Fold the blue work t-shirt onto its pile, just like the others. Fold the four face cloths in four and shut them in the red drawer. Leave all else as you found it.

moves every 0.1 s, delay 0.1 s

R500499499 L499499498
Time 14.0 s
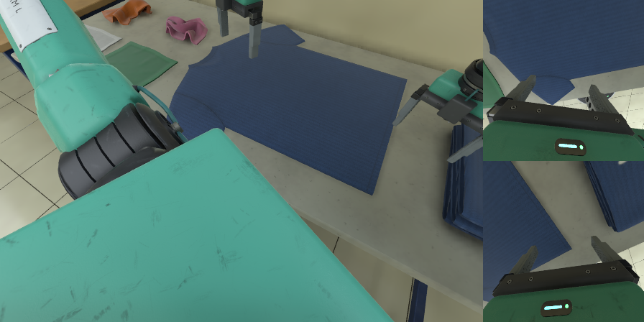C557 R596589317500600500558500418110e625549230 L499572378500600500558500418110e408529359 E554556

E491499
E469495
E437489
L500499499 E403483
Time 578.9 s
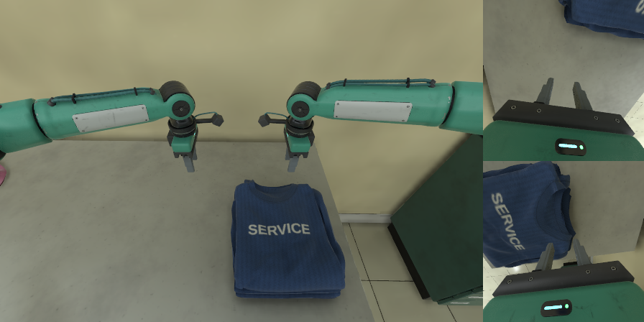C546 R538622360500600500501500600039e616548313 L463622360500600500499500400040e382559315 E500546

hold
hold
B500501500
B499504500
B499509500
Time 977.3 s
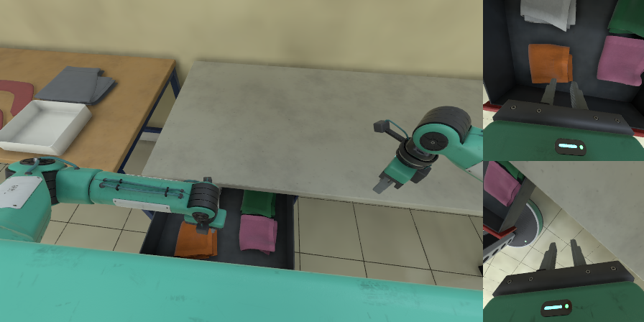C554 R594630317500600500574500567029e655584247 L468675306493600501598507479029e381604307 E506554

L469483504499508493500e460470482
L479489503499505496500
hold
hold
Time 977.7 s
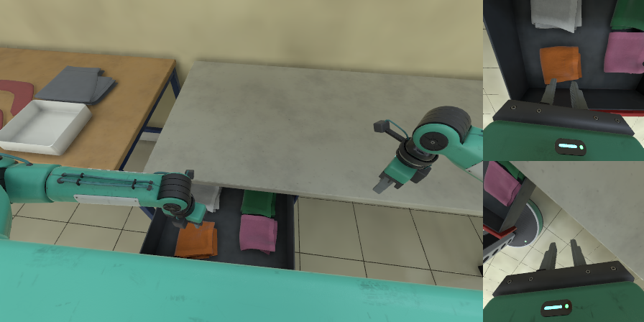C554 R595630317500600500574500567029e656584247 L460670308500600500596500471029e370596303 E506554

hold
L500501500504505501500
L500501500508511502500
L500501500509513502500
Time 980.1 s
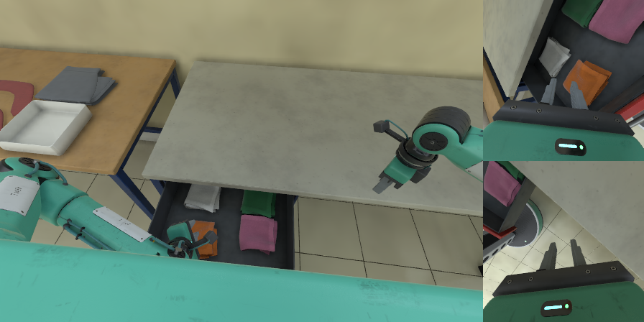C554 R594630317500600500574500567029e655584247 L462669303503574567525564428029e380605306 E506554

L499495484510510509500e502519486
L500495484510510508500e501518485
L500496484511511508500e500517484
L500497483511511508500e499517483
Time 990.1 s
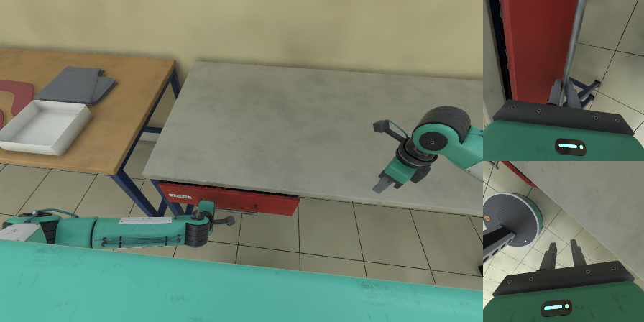C554 R594630317500600500574500567029e655584248 L472698334509575565490566426012e381626284 E506554

L500498509502499499500
L500498509
L500498508
L500498508
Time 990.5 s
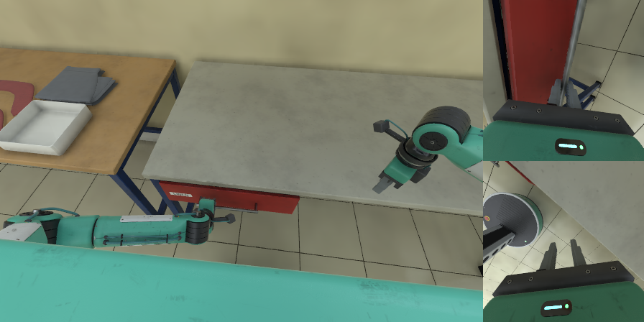C554 R594630317500600500574500567029e655584248 L472698336509575566490566426012e381626285 E506554

L500498508
L500498508502499500500
L500498507
L500498505
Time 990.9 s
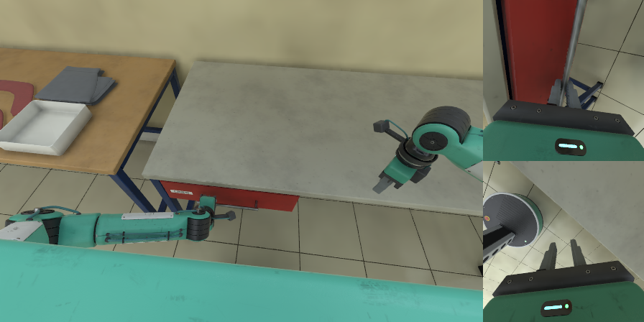C554 R594630317500600500574500567029e655584247 L472698338509574566490567426012e382626286 E506554

L500498506
L500498508
L500498510
L500499500500500500500
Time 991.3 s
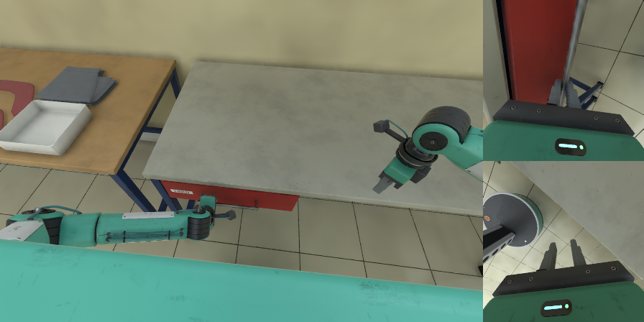C554 R594630318500600500574500567029e655585248 L473698339509574566490567426012e382626287 E506554

L499499500501499500500
hold
hold
hold
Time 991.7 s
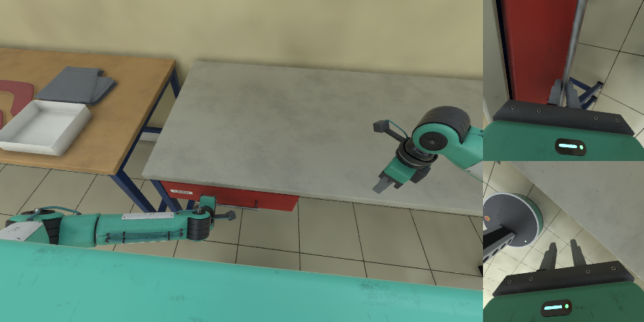C554 R594630317500600500574500567029e655584247 L472698338509574566490567426012e382626286 E506554

hold
L500498501501499499510
L500498500501499499514
L499499499501499500500
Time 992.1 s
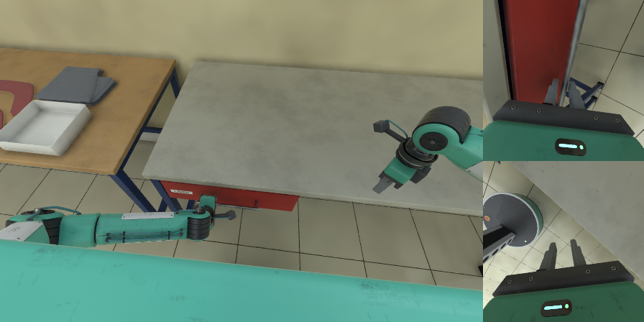C554 R594630317500600500574500567029e655584247 L473698339509574567491567427026e382626286 E506554

L499499498
L499497497
L499494494
L498490491
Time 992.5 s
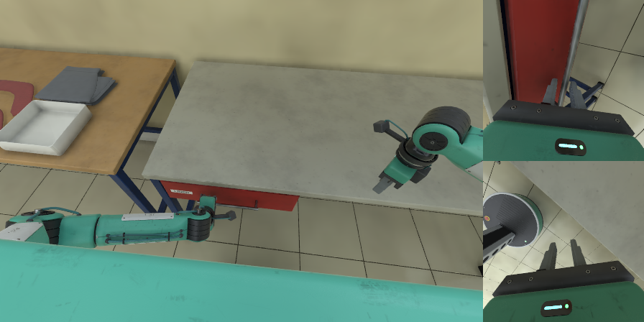C554 R594630317500600500574500567029e655584247 L472697338509574567491568427026e381626285 E506554

L498486488500500500503
L498484486
L497483485500499500508
L496483486499497498500
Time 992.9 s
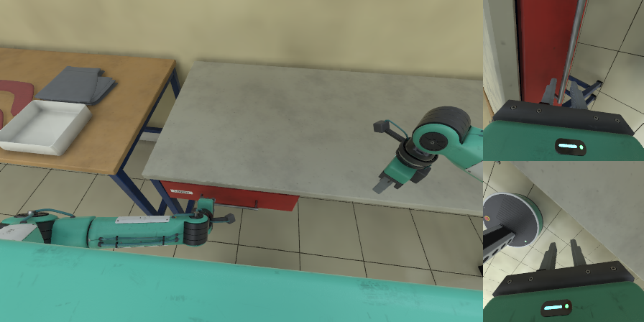C554 R594630317500600500574500567029e655584247 L472692333509574567491568427037e379625284 E506554

L495483487498495496509
L493482487497494495500
L490481487497493495508
L487479487497493495500e487490496
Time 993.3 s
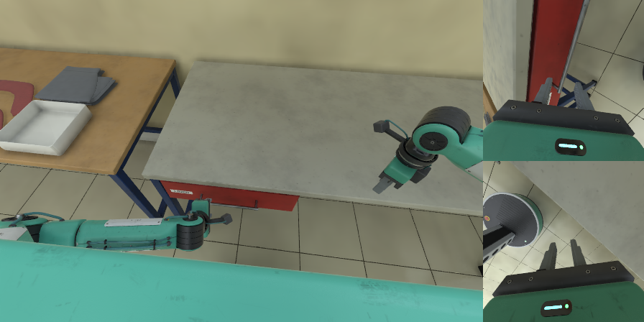C554 R594630317500600500574500567029e655584247 L469683327508576565502565424054e374623280 E506554

L485478487496493495509
L483477487496493496500
L481476487497493496509
L478475487497493495500
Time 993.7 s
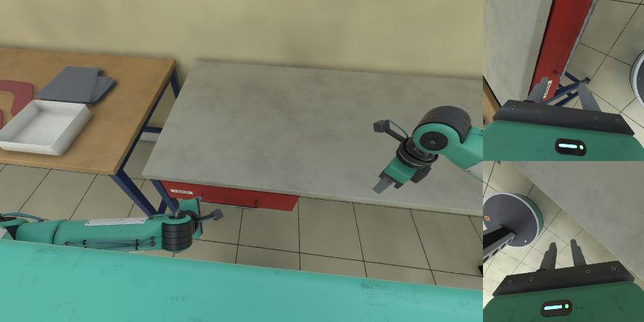C554 R594630317500600500574500567029e655584247 L462674322506579562514560421072e367618278 E506554

L477474486497494495508
L476473486497494495500
L477474487497494496500
L485483492498496498500
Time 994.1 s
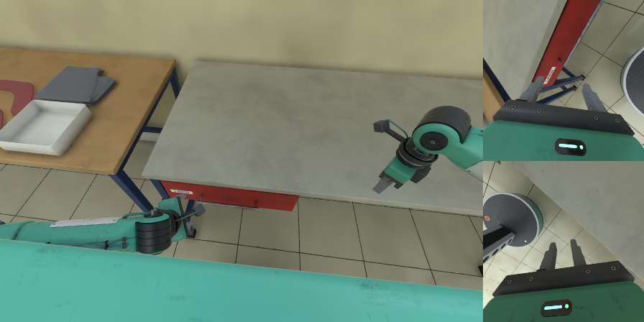C554 R594630317500600500574500567029e655584247 L454664317507581559523556421080e360610274 E506554

L494493497
L499499499
hold
E499500
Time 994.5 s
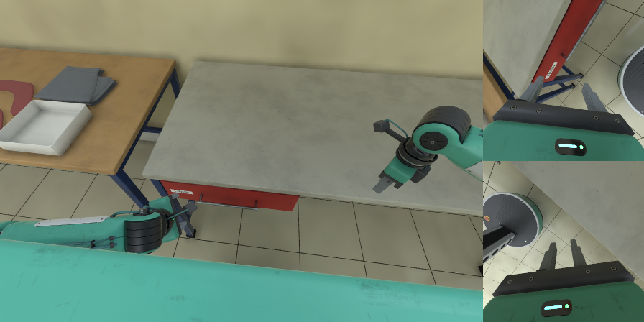C554 R594630317500600500574500567029e655584247 L451661316506581558526555420080e356606272 E506554

E484494
E457482
E422466
E389452
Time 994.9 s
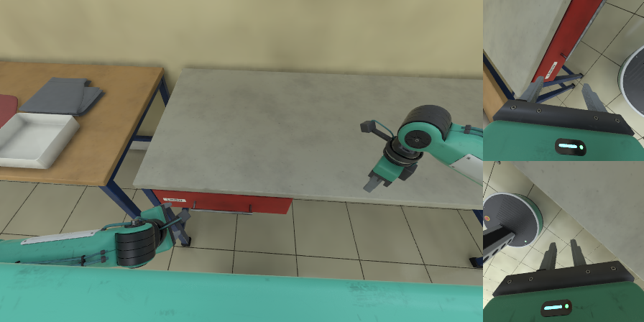C551 R581631329500600500565500576029e651586268 L440662308498581558537555425080e352607251 E498551

E366443
E356438
E359440
E376447
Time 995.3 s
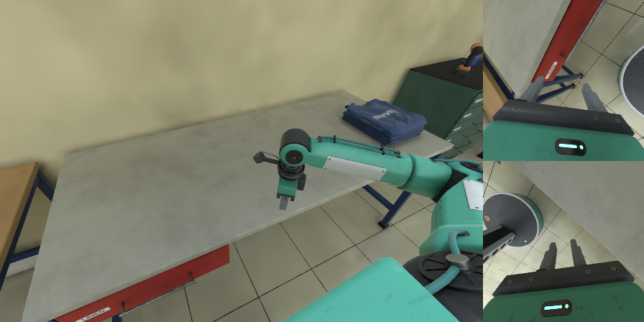C539 R523636354500600500520500598029e614591334 L409667267471581550568555451080e359612176 E469539

E405459
E442475
hold
hold
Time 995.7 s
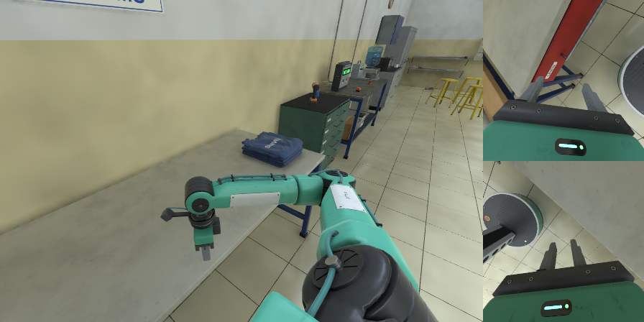C529 R473640353500600500481500598029e564595369 L400671229454581535582555481080e389616125 E447529

hold
hold
hold
hold
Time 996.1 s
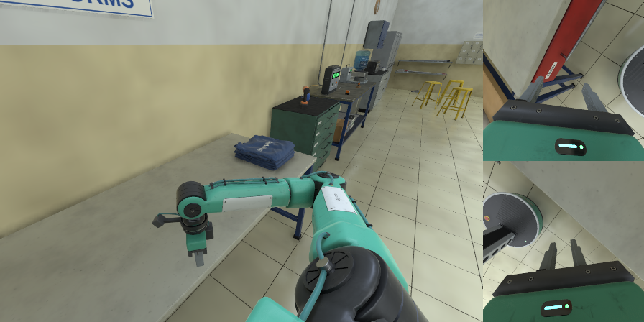C529 R470640352500600500479500598029e561595370 L400672227453581534582555483080e391616123 E446529

hold
hold
hold
hold
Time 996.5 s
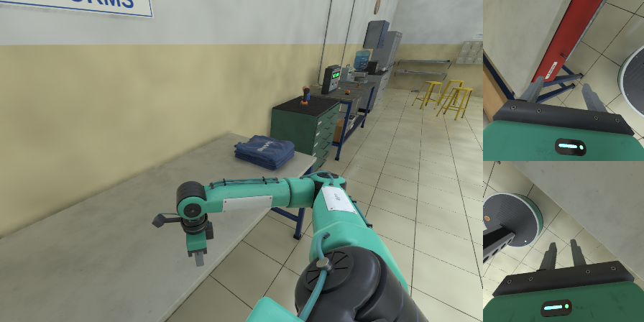C529 R470640352500600500479500598029e561595370 L400672227453581534582555483080e391616123 E446529

done
